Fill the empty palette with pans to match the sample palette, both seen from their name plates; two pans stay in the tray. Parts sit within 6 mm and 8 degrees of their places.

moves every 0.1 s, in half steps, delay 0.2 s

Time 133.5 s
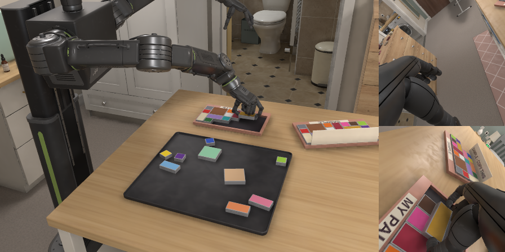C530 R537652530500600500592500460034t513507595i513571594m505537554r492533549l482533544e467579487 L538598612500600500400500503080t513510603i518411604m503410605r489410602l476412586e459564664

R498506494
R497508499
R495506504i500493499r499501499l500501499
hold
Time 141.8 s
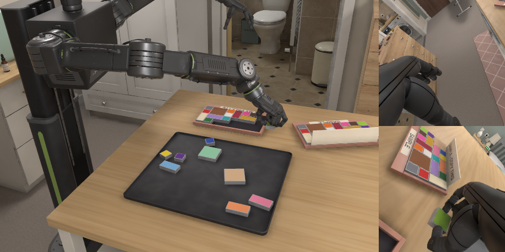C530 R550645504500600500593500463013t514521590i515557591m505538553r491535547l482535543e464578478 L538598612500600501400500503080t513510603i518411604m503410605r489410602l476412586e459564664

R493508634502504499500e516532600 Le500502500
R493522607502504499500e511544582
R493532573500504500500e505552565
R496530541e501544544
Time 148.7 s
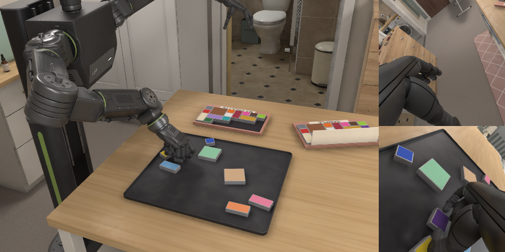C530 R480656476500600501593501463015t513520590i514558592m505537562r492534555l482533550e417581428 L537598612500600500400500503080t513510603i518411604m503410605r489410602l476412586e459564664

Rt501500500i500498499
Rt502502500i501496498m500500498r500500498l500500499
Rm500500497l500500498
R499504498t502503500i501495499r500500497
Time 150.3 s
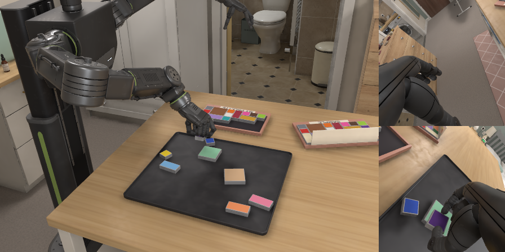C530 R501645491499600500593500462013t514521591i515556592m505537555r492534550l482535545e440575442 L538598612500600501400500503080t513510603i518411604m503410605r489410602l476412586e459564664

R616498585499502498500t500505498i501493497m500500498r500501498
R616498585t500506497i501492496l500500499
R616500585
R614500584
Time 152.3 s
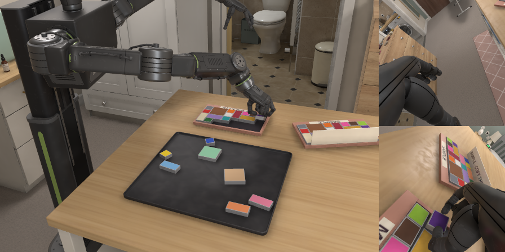C530 R547651525500600500592500460013t513521591i514556592m505537553r492536548l482535543e467587489 L537598612500600500400500503080t513510603i518411604m503410605r489410602l476412586e459564664

R498520501
R499512503
R499506503
Rt499504498i501494498
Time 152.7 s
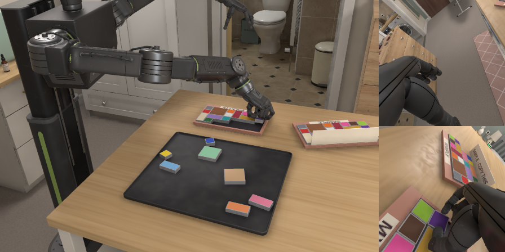C530 R547654525500600500592500460013t513521591i514556592m505537553r492536548l482535543e467589490 L537598612500600501400500503080t513510603i518411604m503410605r489410602l476412586e459564664

Rt500501499i500498499
Rt500499500i500501500
R498500501t501498500i500501500
Rt501497500i500502500
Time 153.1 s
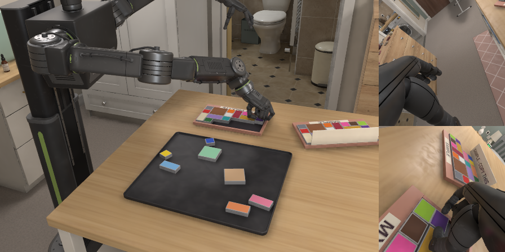C530 R547654525500600500592500460013t513521590i514557592m505537553r492536548l482535543e467589490 L537598612500600500400500503080t513510603i518411604m503410605r489410602l476412586e459564664

Rt500497500i500503500
Rt500496500i500503500
hold
hold
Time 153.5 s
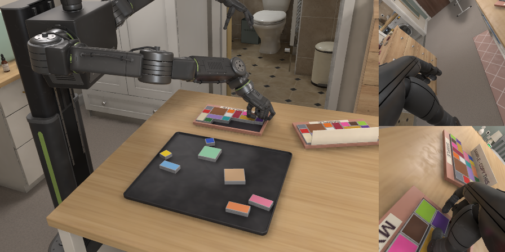C530 R547654525500600500592500460018t513518590i514560592m505537553r492536548l482535543e467589490 L537598612500600500400500503080t513510603i518411604m503410605r489410602l476412586e459564664

Rt499499501
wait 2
R497490499
R497478497
R493462485i499501500m500500501r500500501l500500501
R488450468t500498500i499504500m500499504
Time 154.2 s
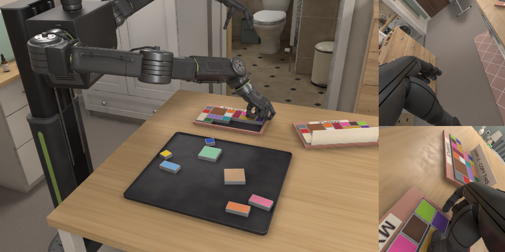C530 R547654525500600500592500460020t512516591i514561592m505537553r492536548l482535543e467588490 L538598612500600500400500503080t513510603i518411604m503410605r489410602l476412586e459564664

R479450438t500493500i499509500m500500505r500498505l501498505
R472458408t500489505i499513506m500500505r500500504l500499503
R463474382t500490506i499511506m500500505r500499503
R459486366r500500502l500500501
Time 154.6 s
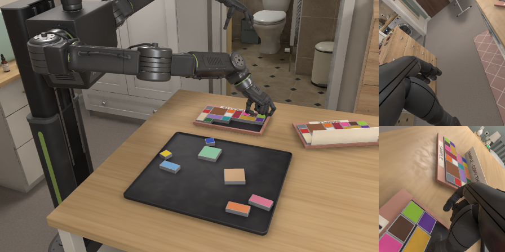C530 R546647520500600500592500460028t512512591i513567592m505537557r492534551l482533546e465583480 L538598612500600500400500503080t513510603i518411604m503410605r489410602l476412586e459564664

R456496359t500497502
R455498355500498500500m500500501r500500503l501499503
R455500355r500500502
R455500355
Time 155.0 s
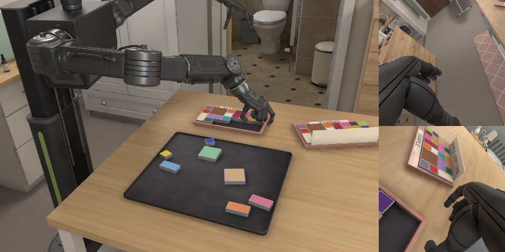C530 R540645500501600500592499460040t512503597i512576598m505537562r492534553l482533548e458580462 L537598612500600500400500503080t513510603i518411604m503410605r489410602l476412586e459564664

R455500355
R455498355
R455498355
R455500355
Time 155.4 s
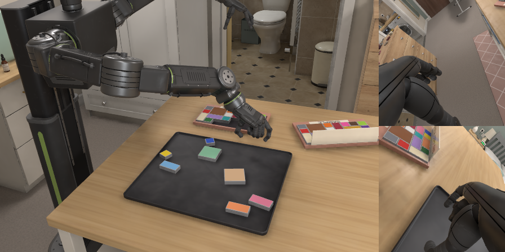C530 R533645477501600500592499461040t512503597i512576598m505537562r492534555l482532550e446579447 L537598612500600500400500503080t513510603i518411604m503410605r489410602l476412586e459564664

R456500357
R456500357
R455500355500498500500
R456500357e439496464
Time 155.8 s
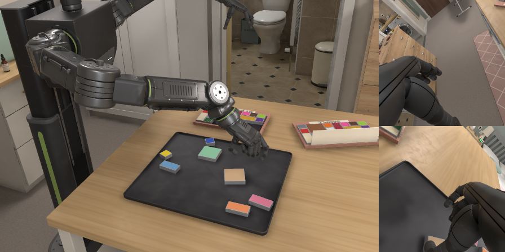C530 R527645454501600500592499461040t512503597i512576598m505537562r492534555l482532550e435579437 L537598612500600500400500503080t513510603i518411604m503410605r489410602l476412586e459564664

R458500362
R461502372
R468512397500500500500
R475524424
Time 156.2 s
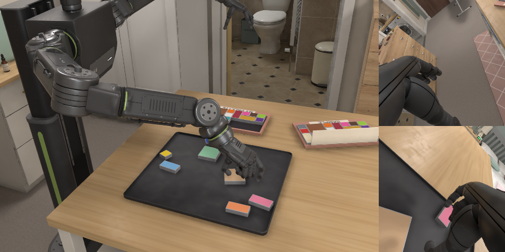C530 R520645433501600500593500462040t512503597i512576598m505537562r492534555l482532550e426579432 L537598612500600500400500503080t513510603i518411604m503410605r489410602l476412586e459564664

R484522455
hold
R496506489
R499502496
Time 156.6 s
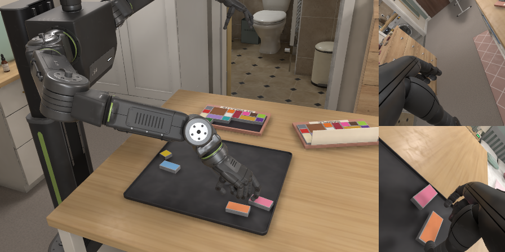C530 R517648421500600500593500462040t512503597i512576598m505537562r492534555l482532550e423581431 L537598612500600500400500503080t513510603i518411604m503410605r489410602l476412586e459564664

hold
hold
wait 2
R499518498
R499534498
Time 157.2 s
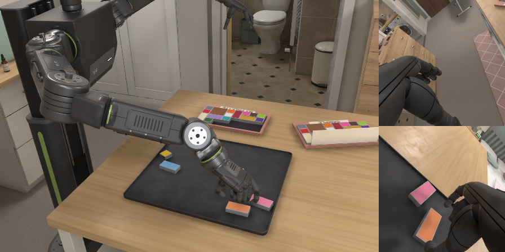C530 R517648420500600500593500462040t512503597i512576598m505537562r492534555l482532550e423581431 L537598612500600500400500503080t513510603i518411604m503410605r489410602l476412586e459564664

R499542496
R499538496
R499526498
R497518499
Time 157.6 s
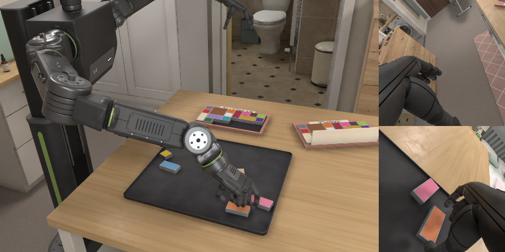C530 R517653420500600500593500462040t512503597i512576598m505537562r492534555l482532550e425583431 L537598612500600500400500503080t513510603i518411604m503410605r489410602l476412586e459564664

hold
hold
hold
Rt500502497i500497497
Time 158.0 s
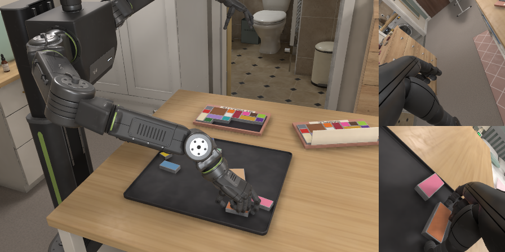C530 R517656420500600500593500462040t512503597i512576598m505537562r492534555l482532550e425584432 L537598612500600500400500503080t513510603i518411604m503410605r489410602l476412586e459564664

Rt500505494i500494494
hold
Rt500504497i500497498
Rt500501503i501497502
Rt500504503i501494501m500500498r500500498l500500498
